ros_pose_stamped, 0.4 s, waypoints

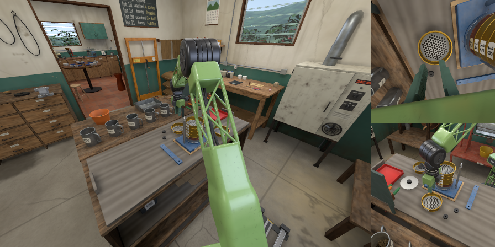R 949 76 163, 1 0 -100, -86 -51 0, 28. Base. Head -10 33. Camera 28 179 681, 83 -15 -54, -18 -98 0
pose: {position: {x: 0.9495, y: 0.0756, z: 0.1628}, orientation: {x: -0.869, y: 0.495, z: -0.002, w: 0.002}}
gripper: {position: 0.0280}
base: {forward: 0.0000, left: 0.0000, turn_left: 0.000}
head: {pan: -0.176, tilt: 0.576}

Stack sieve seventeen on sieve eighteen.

pose: {position: {x: 0.8864, y: 0.0374, z: 0.2191}, orientation: {x: -0.867, y: 0.498, z: 0.000, w: 0.000}}
base: {forward: -0.0001, left: -0.0001, turn_left: 0.000}
head: {pan: -0.184, tilt: 0.575}
